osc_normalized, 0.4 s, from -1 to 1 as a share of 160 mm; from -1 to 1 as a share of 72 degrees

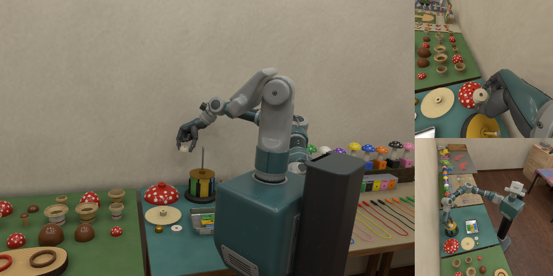R 629 -250 230, -12 35 -93, 94 33 0, 22, tips 15 20 125, 15 70 126, 6 45 63, -10 42 56, -22 42 51. Base. Camera -314 581 653, 67 -68 -29, -70 -71 5

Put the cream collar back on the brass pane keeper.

[-0.040, -0.404, 0.126, 0.003, 0.002, 0.112, 0.85, 0.000, 0.000, 0.000, 0.000, 0.000, 0.000, 0.000, 0.000, 0.000, 0.000, 0.000, 0.000, 0.000, 0.000, 0.000, 0.000, 0.000, 0.000]
